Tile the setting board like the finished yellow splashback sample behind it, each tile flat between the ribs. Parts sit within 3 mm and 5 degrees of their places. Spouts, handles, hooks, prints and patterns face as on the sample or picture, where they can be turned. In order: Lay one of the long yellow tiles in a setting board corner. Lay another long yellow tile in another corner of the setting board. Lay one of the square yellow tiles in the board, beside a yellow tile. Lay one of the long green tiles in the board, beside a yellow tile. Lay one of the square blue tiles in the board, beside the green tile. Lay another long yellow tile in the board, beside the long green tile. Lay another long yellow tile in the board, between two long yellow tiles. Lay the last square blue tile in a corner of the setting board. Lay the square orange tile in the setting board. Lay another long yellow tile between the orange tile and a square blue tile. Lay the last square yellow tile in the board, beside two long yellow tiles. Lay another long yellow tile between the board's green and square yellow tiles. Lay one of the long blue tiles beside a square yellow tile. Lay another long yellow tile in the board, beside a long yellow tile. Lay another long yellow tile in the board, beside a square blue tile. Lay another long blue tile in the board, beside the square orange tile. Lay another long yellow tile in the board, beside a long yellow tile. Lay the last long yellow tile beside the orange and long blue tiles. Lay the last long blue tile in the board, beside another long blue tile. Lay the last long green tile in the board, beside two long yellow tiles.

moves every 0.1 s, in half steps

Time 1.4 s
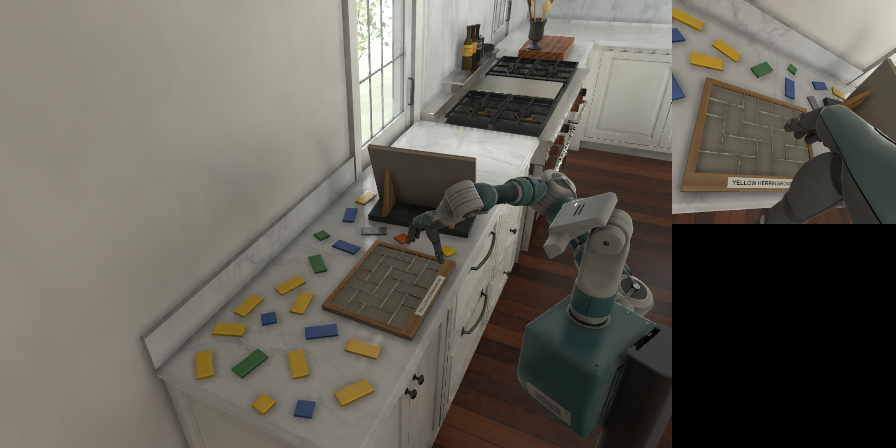C533 R548704525500600501443499582096t515488623i521606624m504606625r487607622l472604602e633676543

R499500496
E490502
E466507
E432513
R500498497 E400520
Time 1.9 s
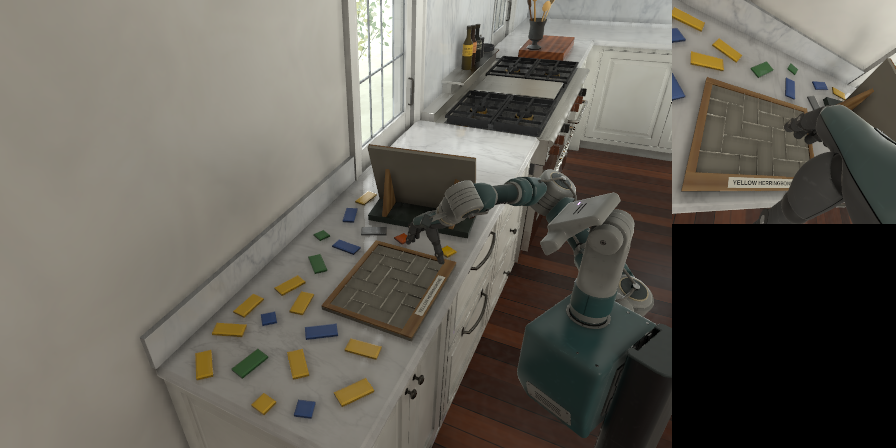C533 R548704525500600501443499582096t515488623i521606624m504606625r487607622l472604602e633676543

E378524
E372525
E382523
E409518
E444511
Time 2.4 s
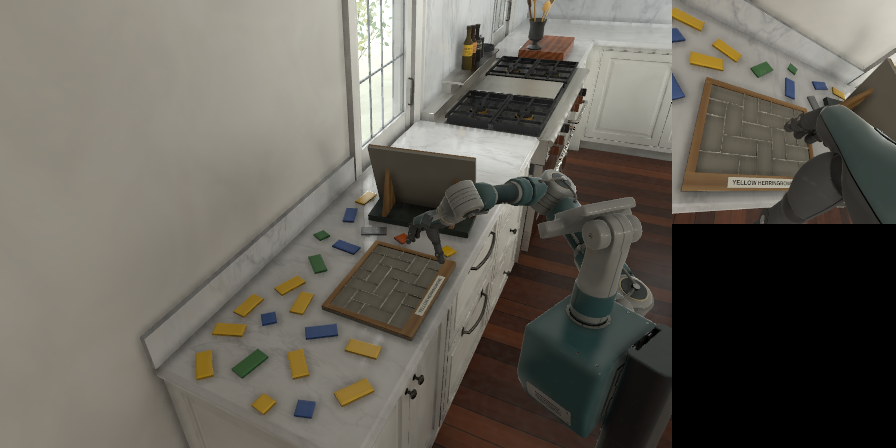C533 R548704525500600501443499582096t515488623i521606624m504606625r487607622l472604602e633676543

hold
hold
hold
hold
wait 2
R514494502
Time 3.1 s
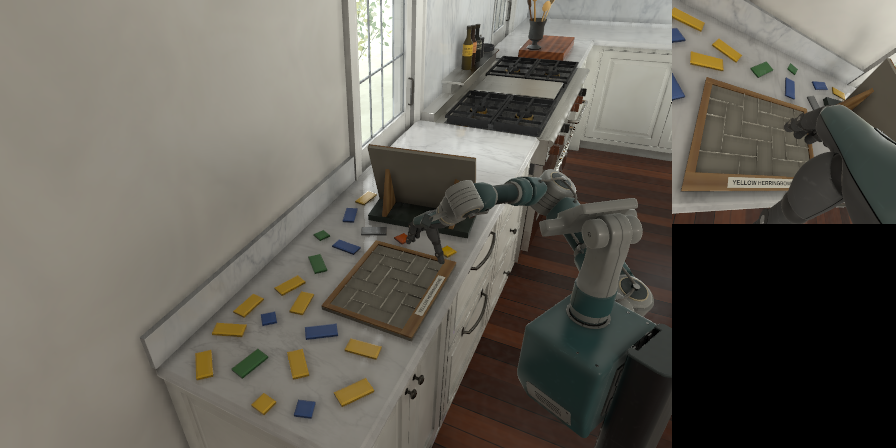C533 R548704525500600501443499582096t515488623i521606624m504606625r487607622l472604602e633676543

R531486510500502500500e538484501
R552478516500504500500e563474499
R568472522500506500500e572482501
R581468528500508500500
R587466531500508500500
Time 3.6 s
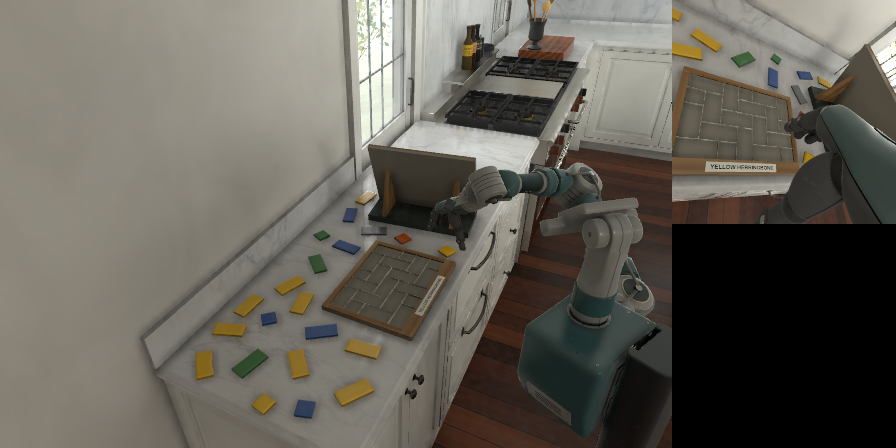C533 R565697532500600500447500585096t515488623i521606624m504606625r487607622l472604602e649673544

R589464533500508500500
R589462531500506500500e595490481
R591464531500506498500e595492477
R591462531500508498500e587504478
R589464533500508500500
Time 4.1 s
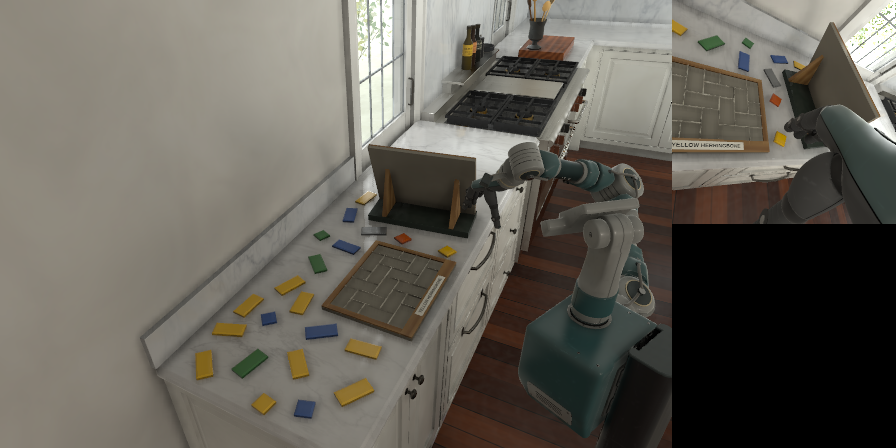C533 R590688541500600500453500588096t515488623i521606624m504606625r487607622l472604602e673672540

R589464533500508500500
R589464531500508498500
R589464531500506498500
R583466528500506500500
R574470525500506500500
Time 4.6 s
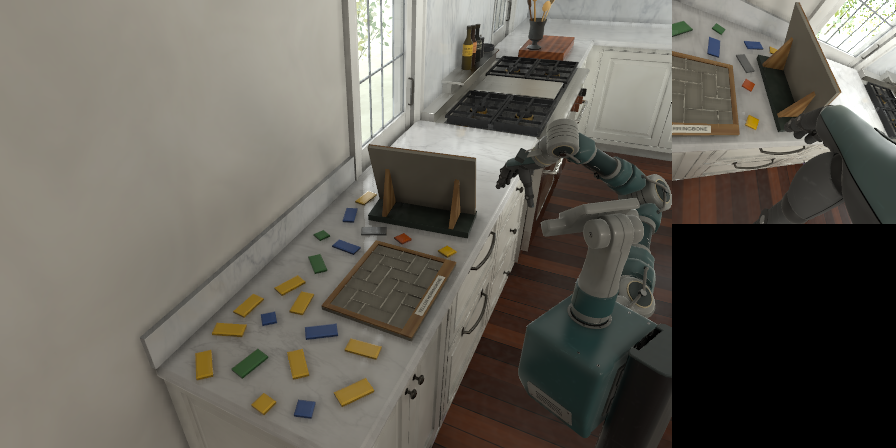C533 R613679551499600500459500591096t515488623i521606624m504606625r487607622l472604602e689677534

R556478519
R539484513502504498500
R518490504
R504496498
R498498496500500500500
hold
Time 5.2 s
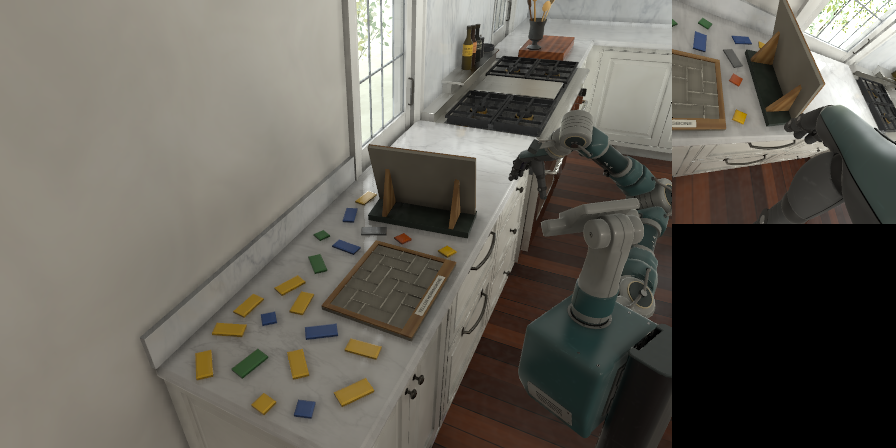C533 R620676553500600500461500592096t515488623i521606624m504606625r487607622l472604602e694679532

hold
R500500496 B500498501
B501494504
B502490507
B503486511
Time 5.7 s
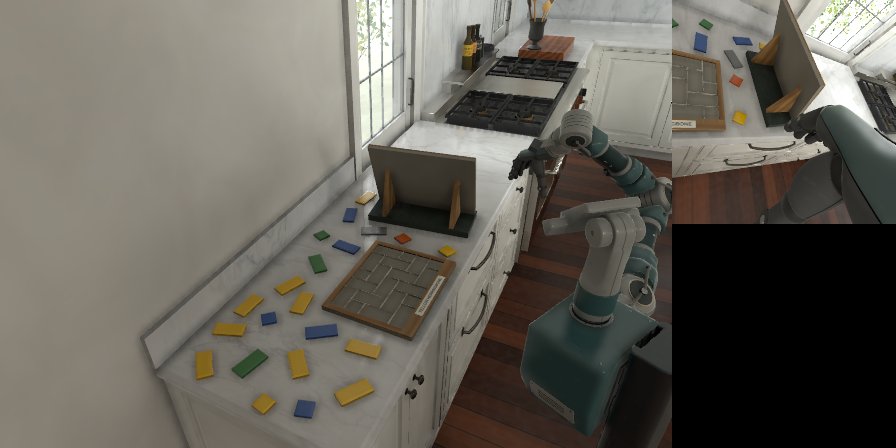C533 R620676555500600500460500592096t515488623i521606624m504606625r487607622l472604602e694679534

B504482513
B505478516
B506475518
B506471521
B507468524
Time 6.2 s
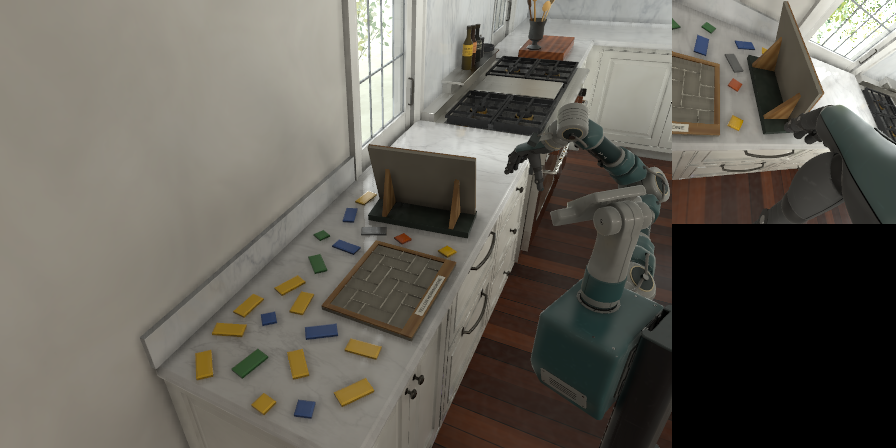C533 R621676565500600500454500589096t515488623i521606624m504606625r487607622l472604602e696679547

B507465526
B508462528
B509459530
B510457532
B510455533
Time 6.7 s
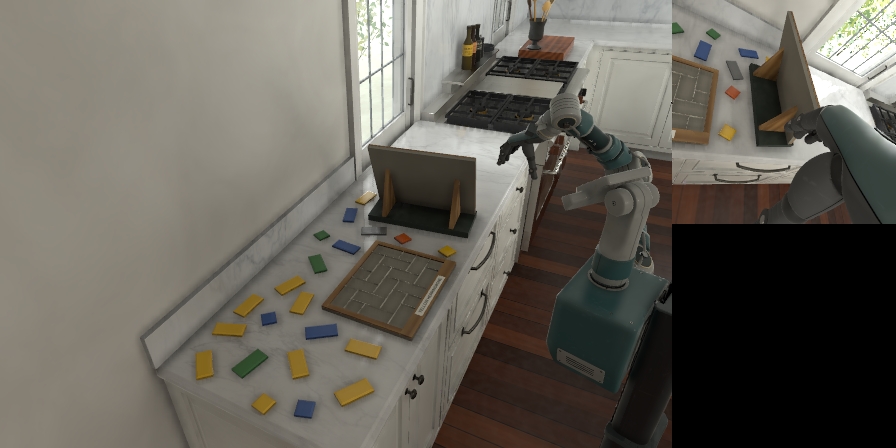C533 R620676580500600500444500583096t515488623i521606624m504606625r487607622l472604602e697679570

B511453534
B511452536
B512451537
B512449537
B512448538
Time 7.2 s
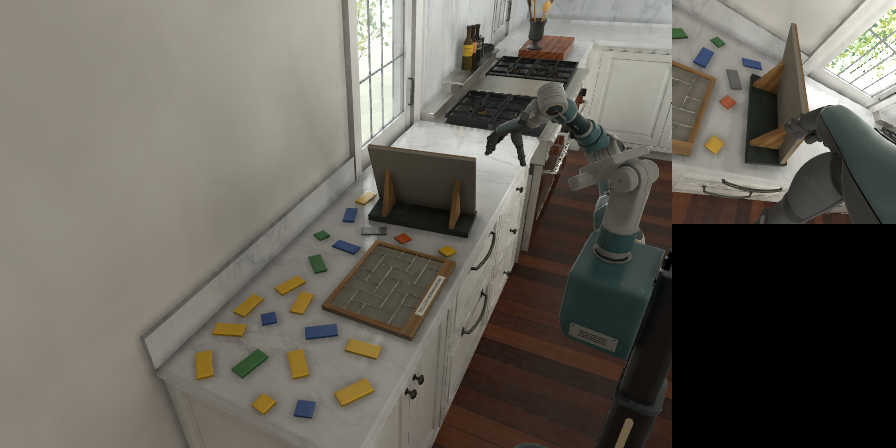C533 R617676599500600500434500575096t515488623i521606624m504606625r487607622l472604602e694679599

B511448538
B512449538
B512449538
B512449538
B511450537
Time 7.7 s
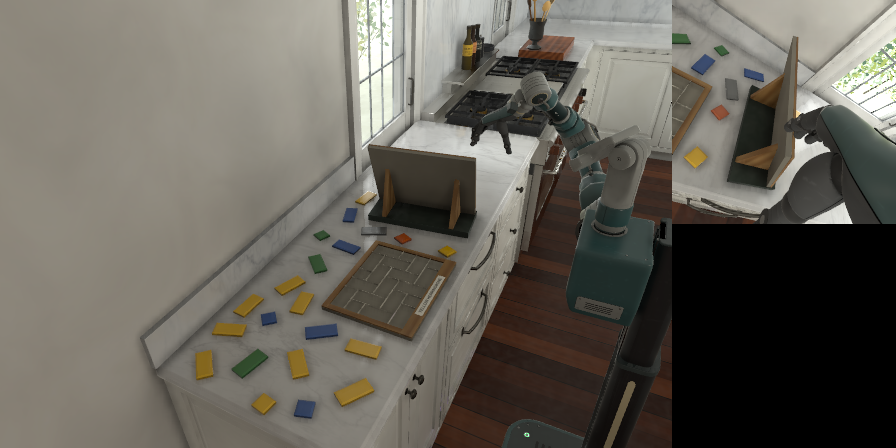C533 R611676618500600500424500565096t515488623i521606624m504606625r487607622l472604602e687679629

B511451536
B511453535
B510455533
B510457532
B509459530
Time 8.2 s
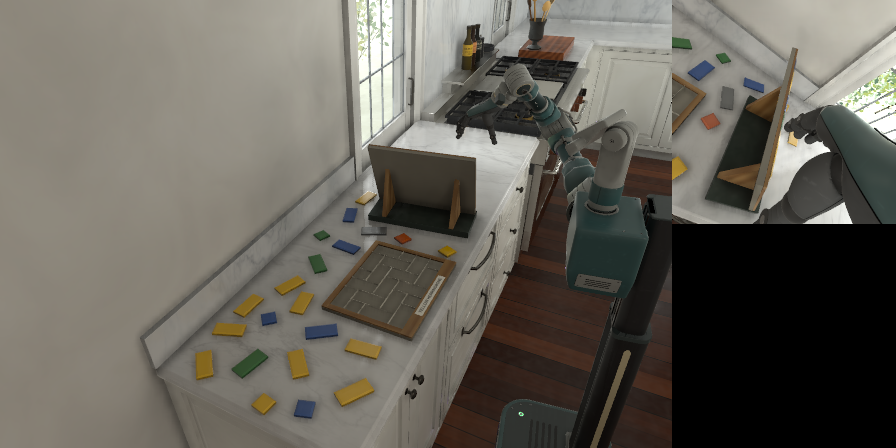C533 R603676634500600500416500554096t515488623i521606624m504606625r487607622l472604602e677679655

B509461528
B508465526
B507468524
B506471521
B505474519
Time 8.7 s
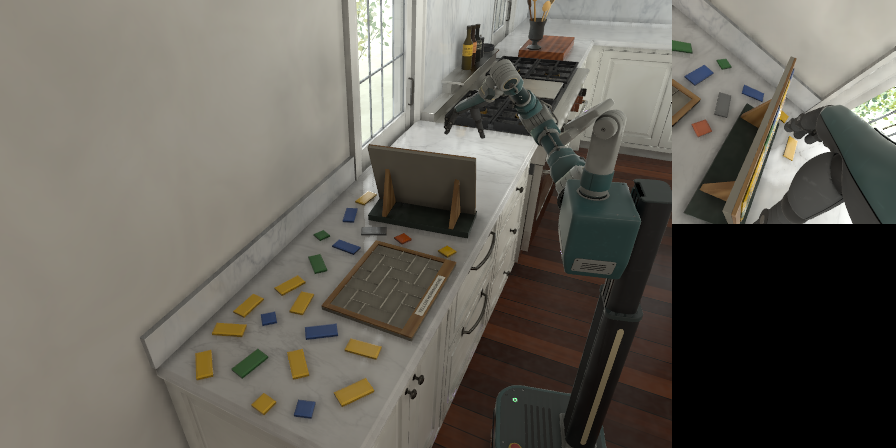C533 R596676645500600500412500547096t515488623i521606624m504606625r487607622l472604602e668679674

B504478516
B504482513
B503486510
B502490508
B501494505
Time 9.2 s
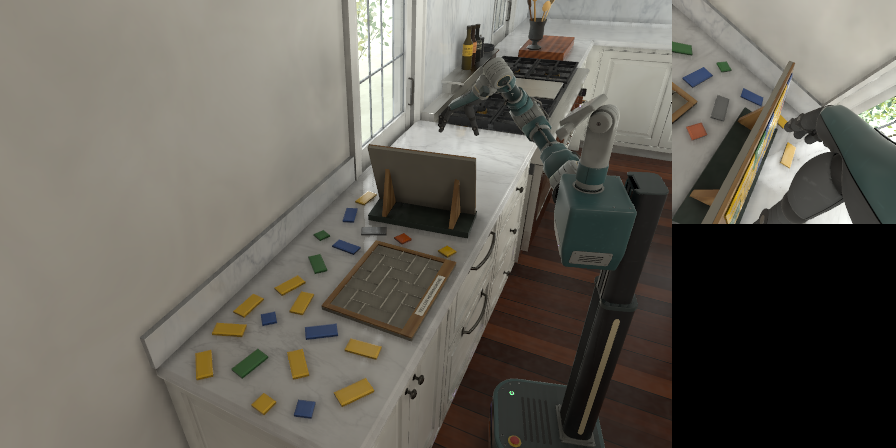C533 R593676650500600500410500543096t515488623i521606624m504606625r487607622l472604602e663679682

hold
B498497502
B496494506
B493488510
B490483514
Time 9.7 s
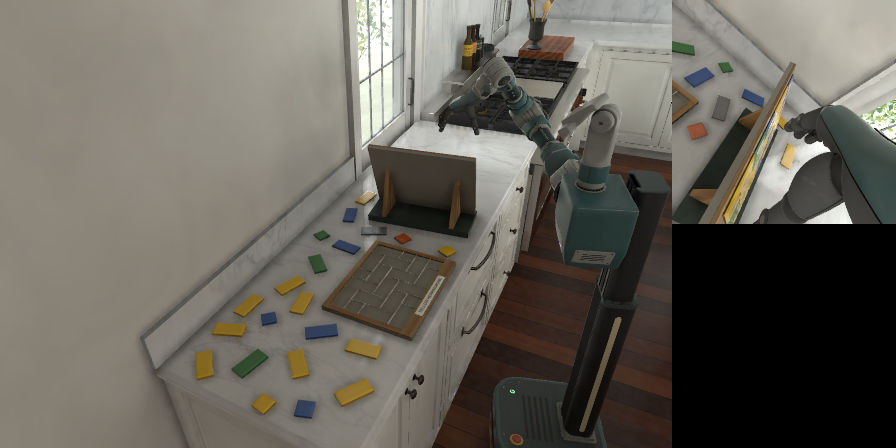C533 R594676651500600500409500541096t515488623i521606624m504606625r487607622l472604602e663679685

B488478518
B486475522
B483471525
B481467529
B479464532
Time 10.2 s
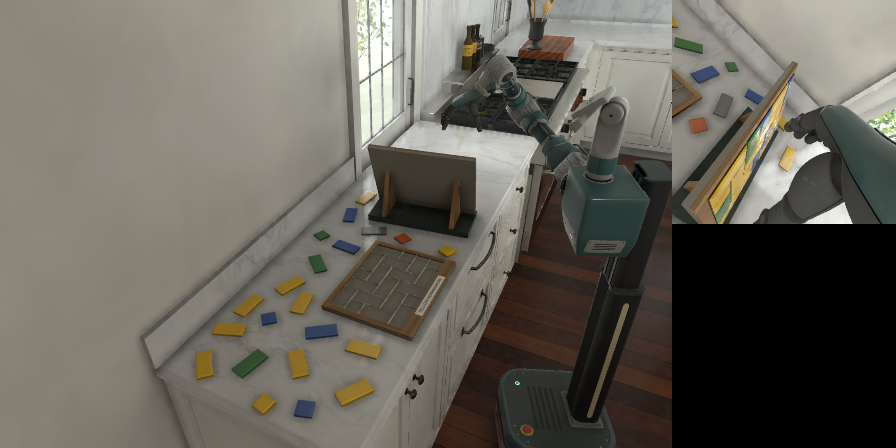C533 R597676656500600500405500532096t515488623i521606624m504606625r487607622l472604602e663679695

B478461534
B476458537
B475454539
B474452541
B473451542
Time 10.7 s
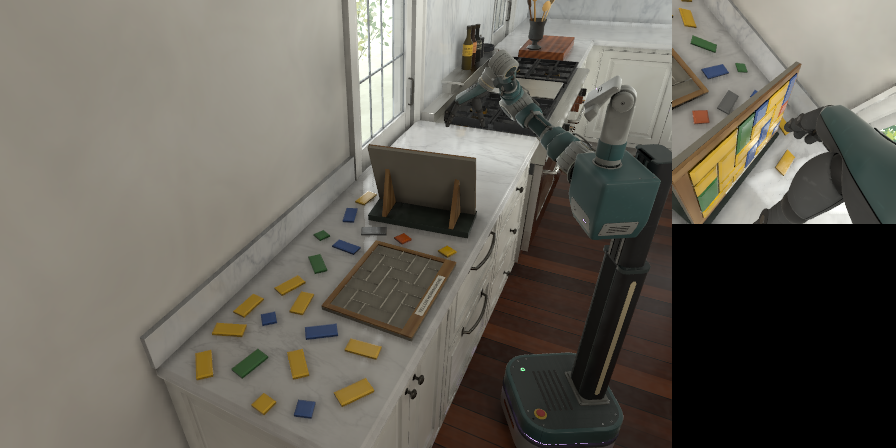C533 R602676664500600500402500519096t515488623i521606624m504606625r487607622l472604602e661679711

B472449544
B471448545
B471448546
B471448545
B471448545
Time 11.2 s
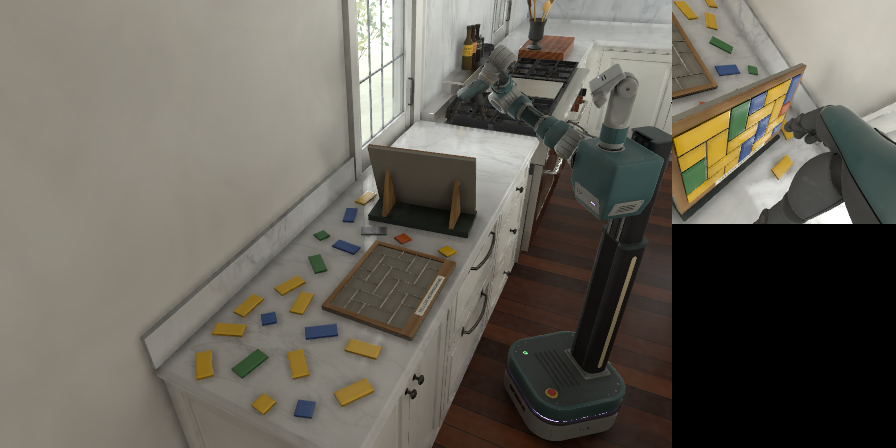C533 R606676674500600500400500502096t515488623i521606624m504606625r487607622l472604602e656679730

B472448545
B472449544
B473451542
B474453541
B475455539
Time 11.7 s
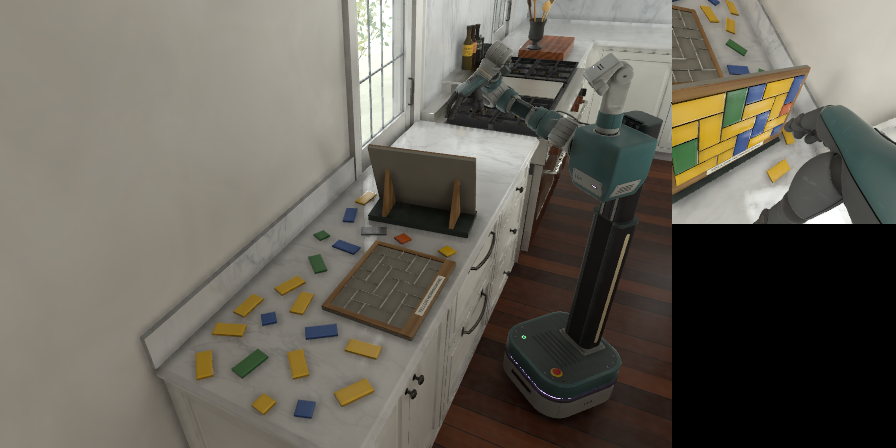C533 R607676684500600500401500486096t515488623i521606624m504606625r487607622l472604602e648679748

B476458537
B478461534
R504498498 B480465531
B482468527
B484472524
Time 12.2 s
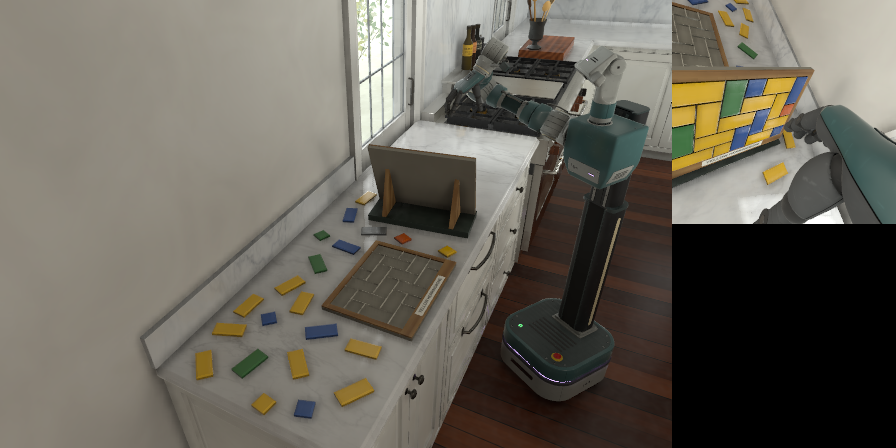C533 R608676691500600500403500475096t515488623i521606624m504606625r487607622l472604602e640679760

B486476521
B488481517
B491485513
B494489510
B497494506
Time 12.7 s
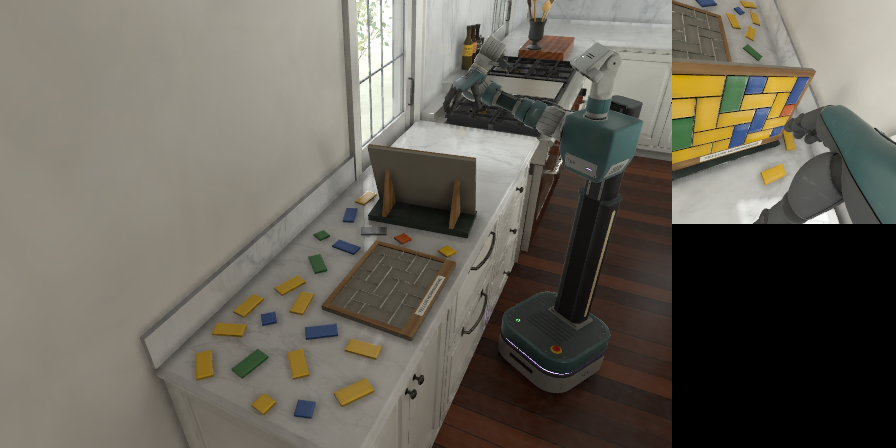C533 R608676695500600500405500469096t515488623i521606624m504606625r487607622l472604602e636679766

hold
hold
hold
hold
hold
